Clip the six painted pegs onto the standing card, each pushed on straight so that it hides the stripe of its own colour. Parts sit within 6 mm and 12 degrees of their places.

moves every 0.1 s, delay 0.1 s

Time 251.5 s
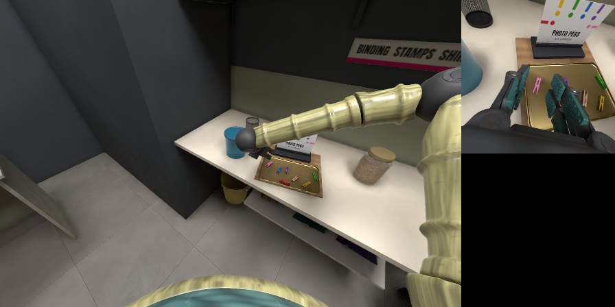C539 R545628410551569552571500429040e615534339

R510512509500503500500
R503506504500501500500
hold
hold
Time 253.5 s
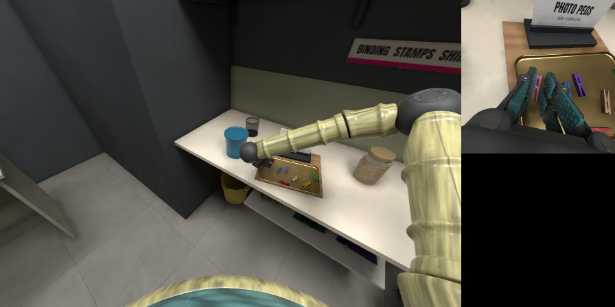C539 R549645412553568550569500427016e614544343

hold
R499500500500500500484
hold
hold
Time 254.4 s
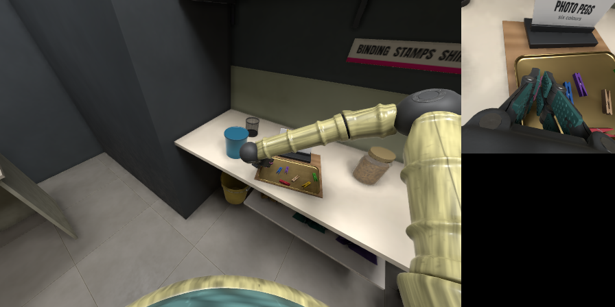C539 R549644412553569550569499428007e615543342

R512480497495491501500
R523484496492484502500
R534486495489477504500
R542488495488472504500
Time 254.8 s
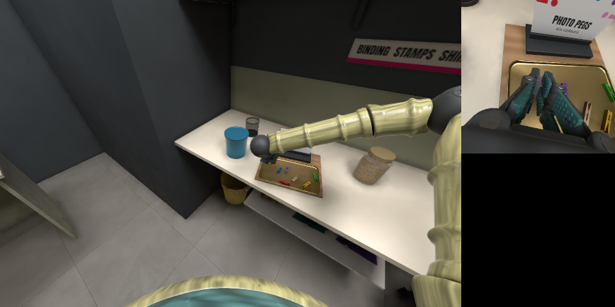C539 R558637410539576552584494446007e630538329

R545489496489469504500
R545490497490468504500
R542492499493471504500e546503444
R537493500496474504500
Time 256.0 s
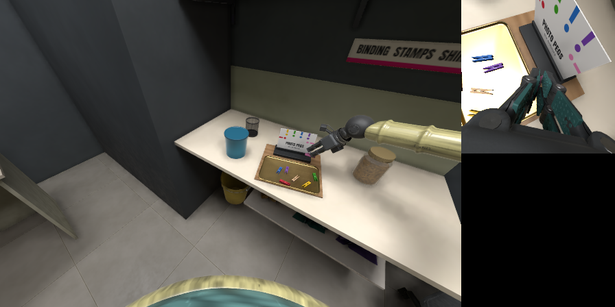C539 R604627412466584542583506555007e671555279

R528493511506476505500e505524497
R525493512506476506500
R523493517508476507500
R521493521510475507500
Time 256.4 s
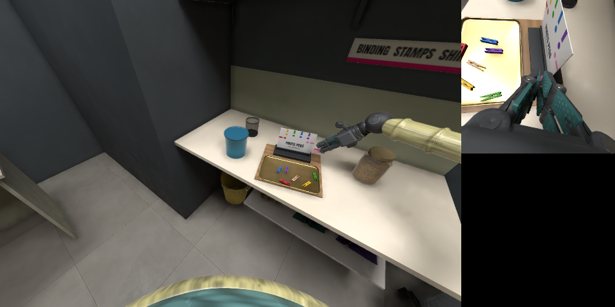C539 R617624418444576534557506582007e672564281

R514494520509480506500
R505495516506487504500
R499496508503494502500
R498498502501498500500
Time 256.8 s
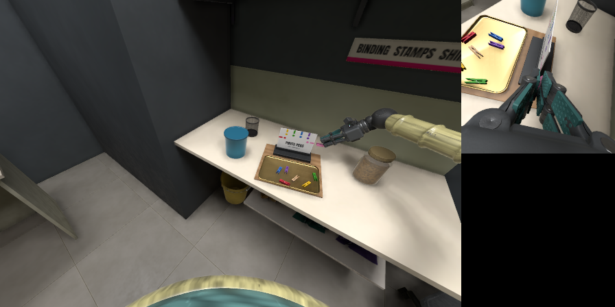C539 R620622424432569527538501593007e669568289

hold
hold
hold
hold
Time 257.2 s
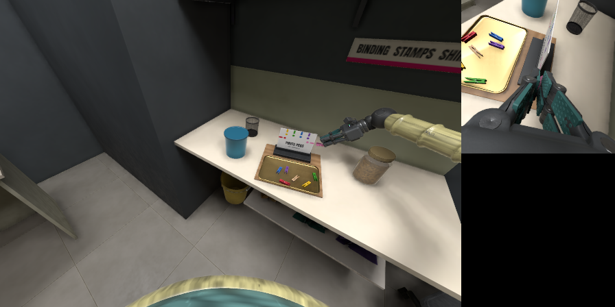C539 R620622424432569527537501593007e669568289

R493499502
R486499504
R483500505
R485500505
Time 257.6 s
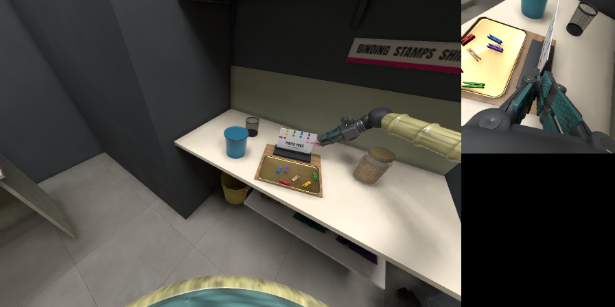C539 R616622426433569527537501593007e668568291

R490499503
R494499502501500500521
hold
hold
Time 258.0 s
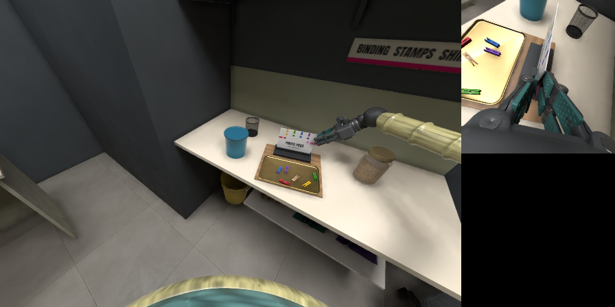C539 R613622427433569527537500593028e667568293

hold
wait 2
R507499496
R515499492
R516499487503499495500
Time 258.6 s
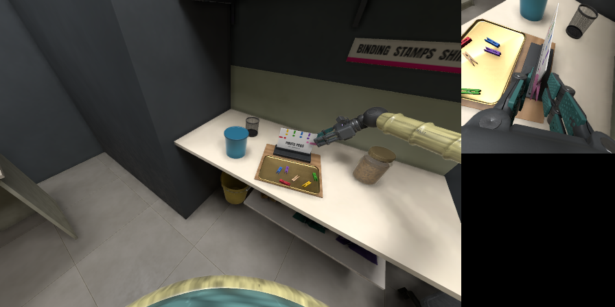C539 R616622426433569527537500593028e668568290

R512499482506498489492
R501500476509496482500
R493501471511494475500
R486502470512492472500
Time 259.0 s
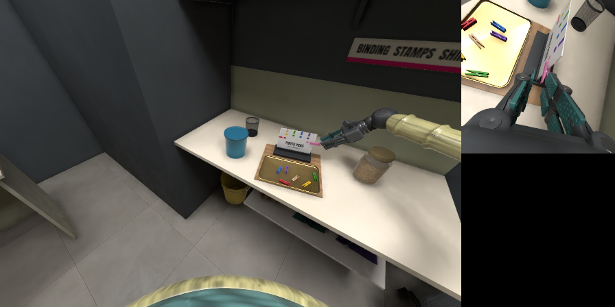C539 R618623417447578532531483594020e672564279

R483504471510491470500
R481507472508491469500
R478508472506490469500
R476509473504490469500
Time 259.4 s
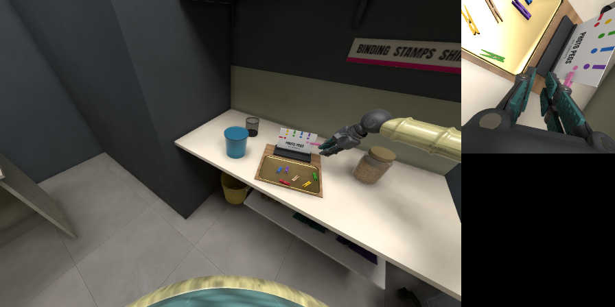C539 R611625404481590539505461592020e674558274

R476510473502490469500e492487516
R475512474500490469500e488486525
R474514473498490469500e482482534
R473514472496491469500e475479543
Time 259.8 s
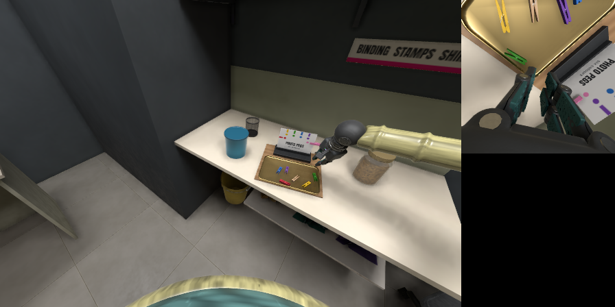C539 R600630393517589541472464589020e669552283

R473514472494492469500e469478550
R475515474493493472500
R478516476493495475500
R485513482494497482500
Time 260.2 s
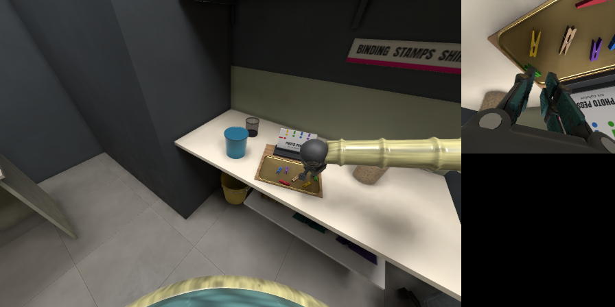C539 R589636381548579539450488586020e656543304

R491510489495499489500
R496506494497500495500
hold
hold
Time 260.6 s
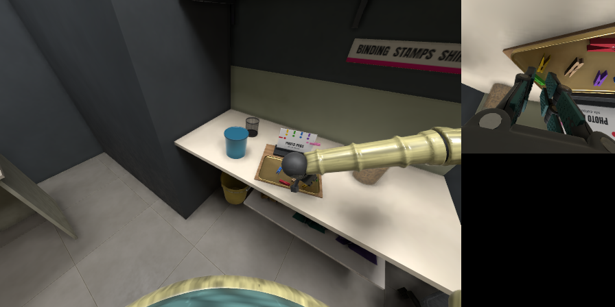C539 R586639377558573536447500585020e650542311

hold
R499505501499501499500
R499511502
R499513502
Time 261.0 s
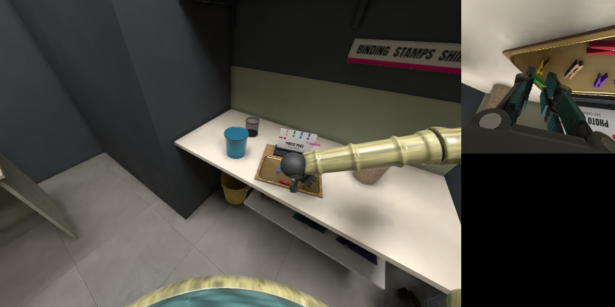C539 R586642377559573535448501586020e649543313

R499511500
R500507499
R500504500
hold
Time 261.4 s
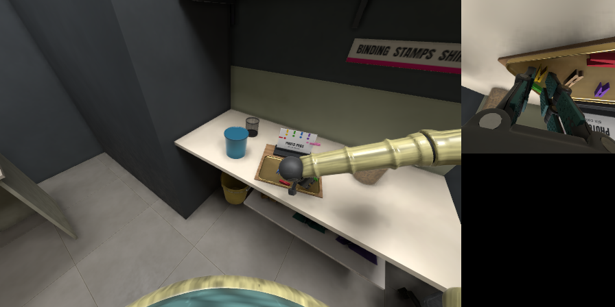C539 R586645377559573535448501586020e648544315

hold
R500500499500500500480
hold
R499499500
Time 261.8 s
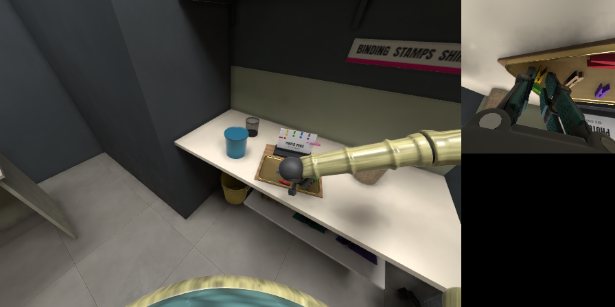C539 R586646377559573535448501586008e648545314

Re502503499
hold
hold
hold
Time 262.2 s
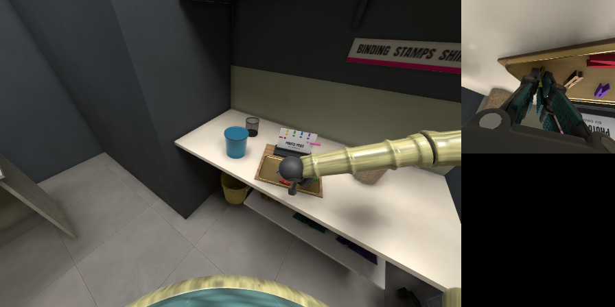C539 R586645377559573535448501586007e648545314

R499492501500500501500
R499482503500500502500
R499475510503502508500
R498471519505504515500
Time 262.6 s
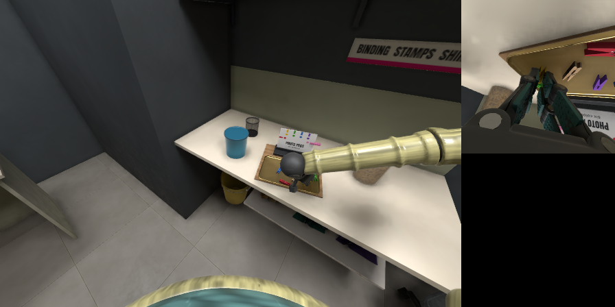C539 R585639380555575536449496586012e651542310

R498471526506505522500
R497470532507507527500e525509469
R497471533506508529500e522513472
R497473534504508529500e518513477
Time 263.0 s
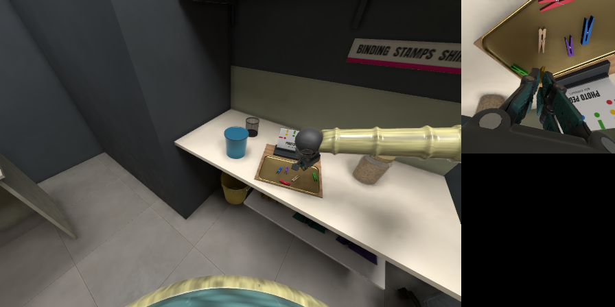C539 R584626393528588539465472589007e660545298

R497474535503509530500
R497476534501510530500
R498478534499510530500
R498480535497509530500
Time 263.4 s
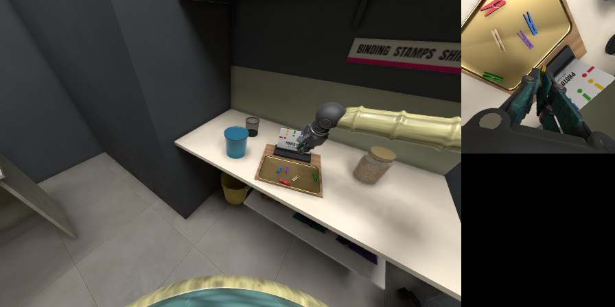C539 R583615408494592539495461592007e664549293

R498481536496509530500
R498482538494510530500
R498484538492509530500e495520516
R497486538490508529500e492522521
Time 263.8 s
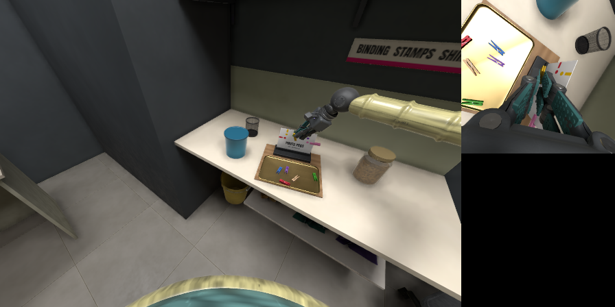C539 R583607424459584534523474594007e663556297

R497489537489507526500
R498493534490506523500
R498499525493504516500
R498503515495502510500
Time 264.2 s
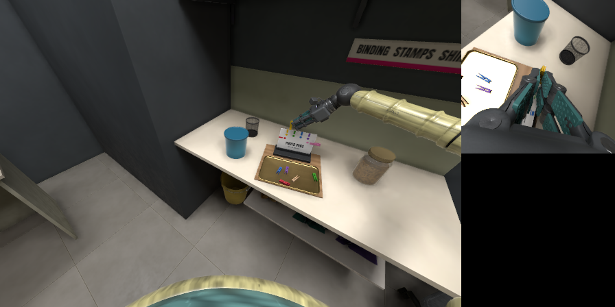C539 R583604438435571528537497593007e658563307

R498503507
hold
hold
hold
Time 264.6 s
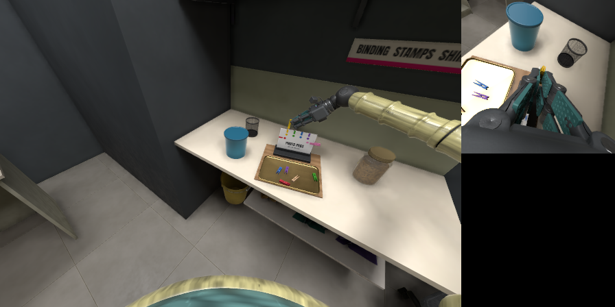C539 R583605440433569527537500593007e657565309

R498507500
R498513500
R498516500499500501500
R499514499
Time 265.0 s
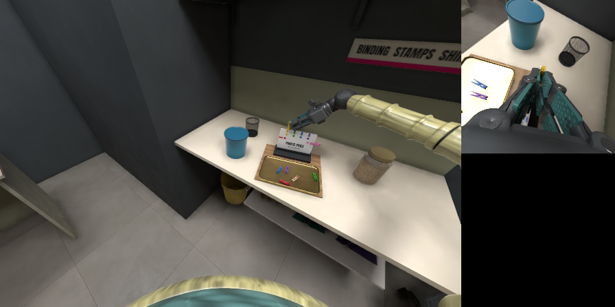C539 R582609440432569526537501593007e657567309

R499510499
R499506499500500499521
hold
R499500500
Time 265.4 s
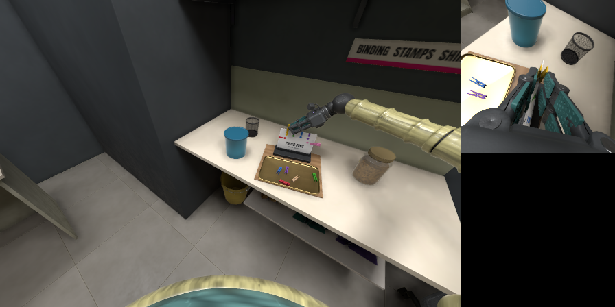C539 R582613440433569526537501593029e657568309

hold
hold
hold
R499491500
R500483499500501500500
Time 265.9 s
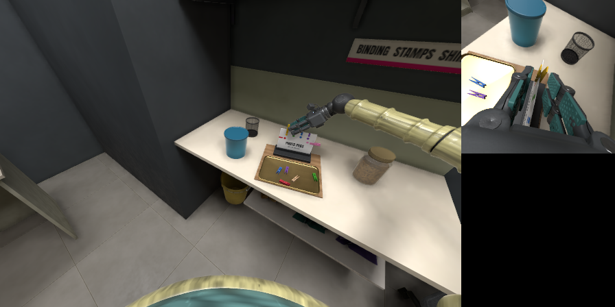C539 R582612440433569526537501593028e657567309

R501479495496505499500
R502481490490510497528
R503486485484516495500
R505492480479523494500
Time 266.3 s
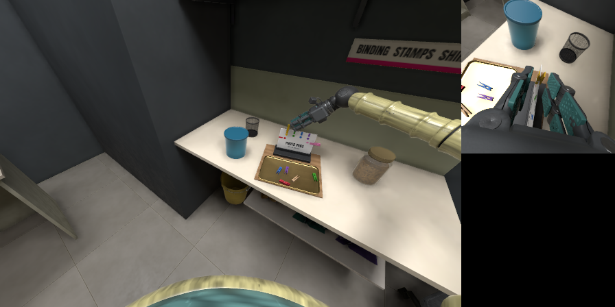C539 R583604437437574526548510587036e657559307

R507496478476528492500
R508499477476531491500
R507503478477533491500
R507506478479534491500
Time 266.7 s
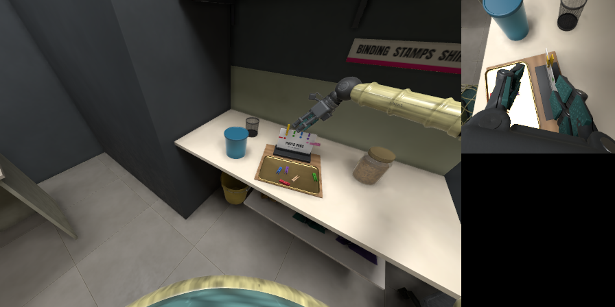C539 R586603427457588521581528551056e657546303

R508508479482535490500
R508509479484536489500
R508511479486537488500
R508513480488538487500
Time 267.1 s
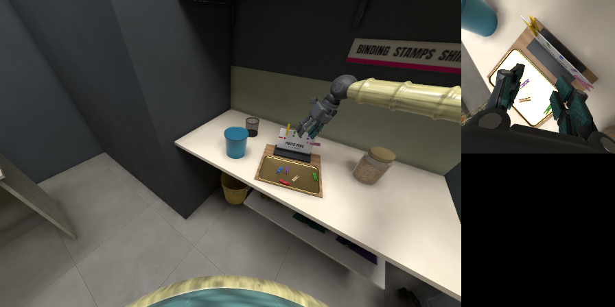C539 R590607418480597514598521495056e653534302

R508515480491538487500
R509516481493538487500
R509518481496539486500e484481507
R509521481498538485500
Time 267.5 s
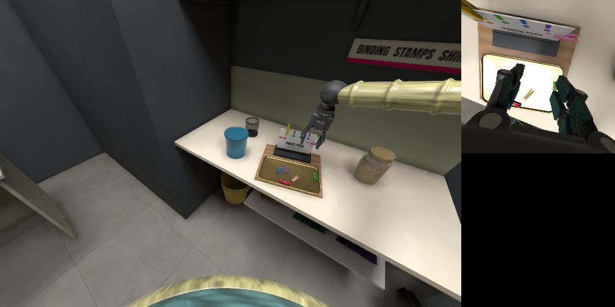C539 R595614409505600506579500439056e647524304

R510524481500538485500
R510525482502538484500
R510528481505536483500
R510530482506534484500
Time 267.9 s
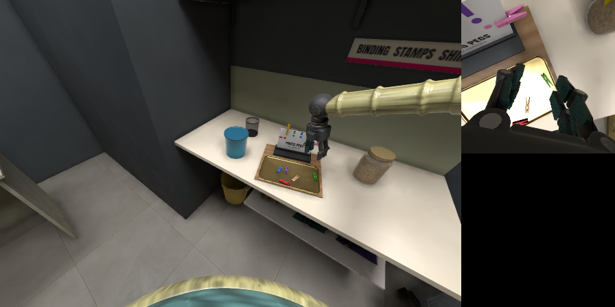C539 R600624401529596498531488406056e638517309

R509530483507531485500
R508529486507526487500e482501519
R506523489506517491500e489504514
R504516492504509494500e493504509
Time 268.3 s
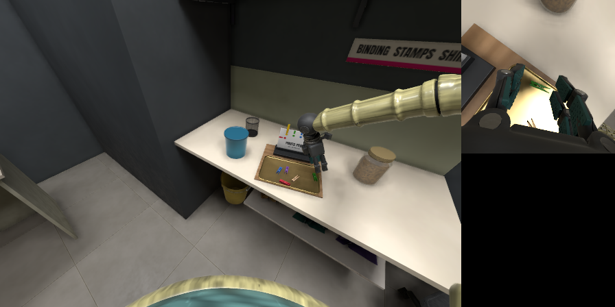C539 R604637393547588491487496401056e632517317

R501507496502504497500
R499502499
hold
hold
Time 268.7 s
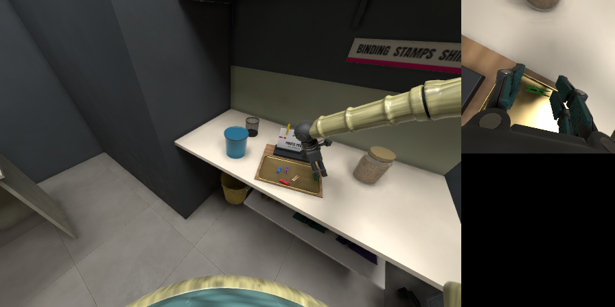C539 R604640392550586491482500402056e630518318

R500502498
R500504496
R500505495499500501500
R500506496
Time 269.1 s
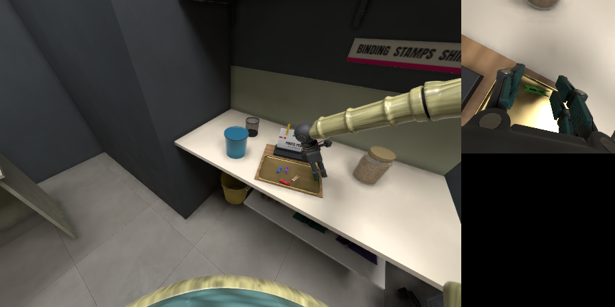C539 R604641391549586490482499402056e631518318

R499508498
R499509500
R499507500
R500504499
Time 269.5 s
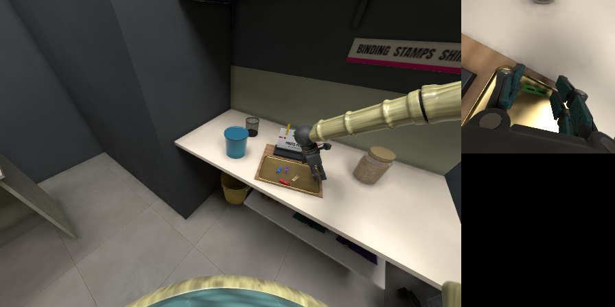C539 R604645390549587490482499402056e631520319

R500502499
hold
R499500500500500500491
hold
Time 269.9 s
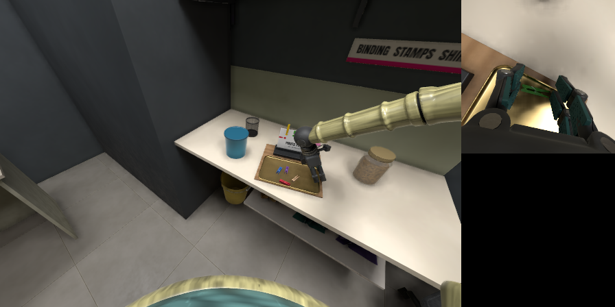C539 R604646390549587490482499402056e631520319

hold
hold
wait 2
R496496502
R493494503
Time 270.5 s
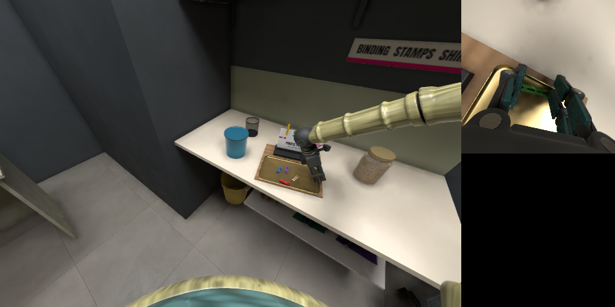C539 R604645391549587490482499402050e630520320

R492497504
R493502503
R496503502
R499502501500500500510
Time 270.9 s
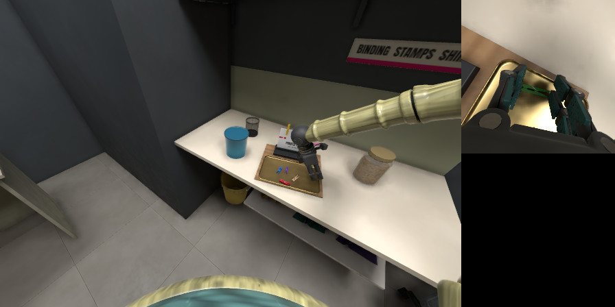C539 R601645392549587490482499402050e629520321

R500501500501500500508
hold
hold
R499498500
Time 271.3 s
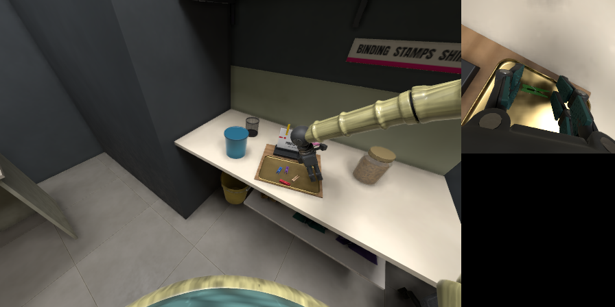C539 R601646392549587490482499402058e629520321

R499491500500499500500
R499485500500497500500
R498484499501489502500
R498488498501480504462
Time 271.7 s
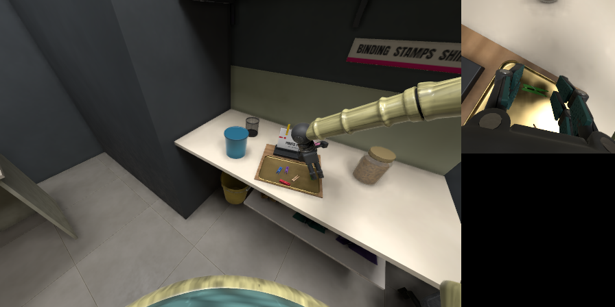C539 R601641392548587495490500401058e630517318

R498491497502473504500
R497494497503467504500
R497495498504464502500
R497496498506463500500
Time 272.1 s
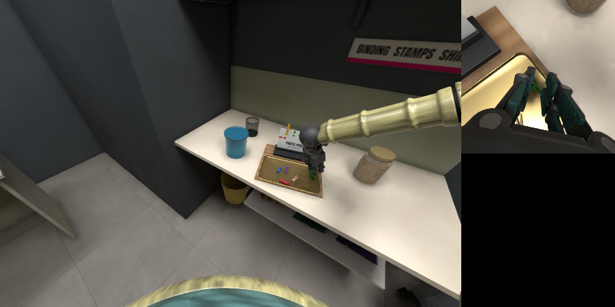C539 R600638391541589520537504407020e640515306

R497498498507463498500
R497499498508464495500
R497500498509465493500
R497502498510466492500
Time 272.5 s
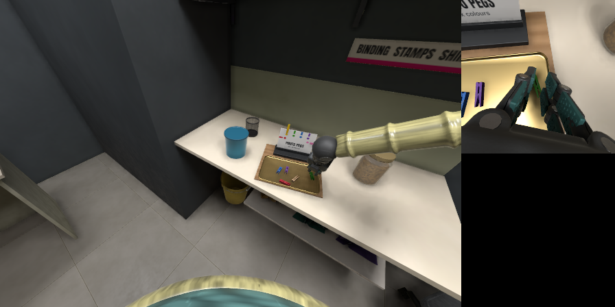C539 R599637390527583549581508441020e651518293

R498503498510469491500
R498504498509474491500
R498505499507482493500
R499506500505490495500
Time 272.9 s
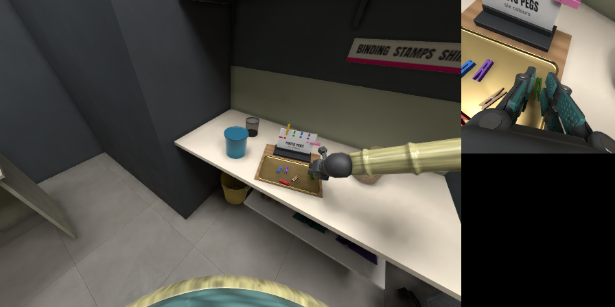C539 R598639390514573567597502478020e658524284

R500504500503495498500
hold
R500499500500500500500
hold
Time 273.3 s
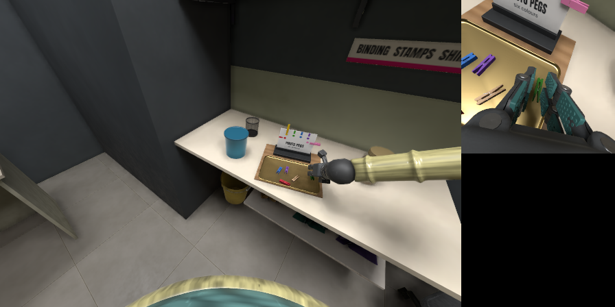C539 R598640390512571569598500482020e660526284

R499500500
R502504500500501500500
R506507499
R505509500500501500500
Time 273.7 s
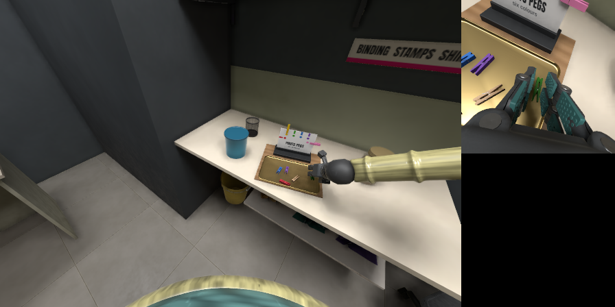C539 R599642390513571569598500481020e661528283

R501509500
R499507500
R499504500
hold
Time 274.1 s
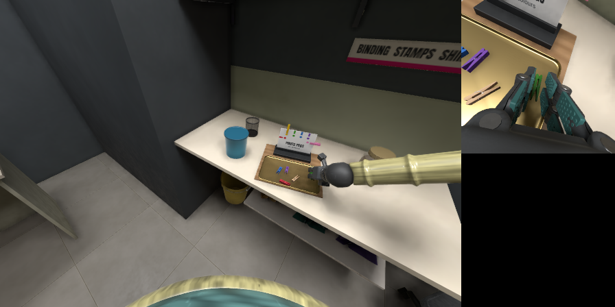C539 R600645390514571569598500481020e661530285

hold
R500500500500500500480
hold
hold
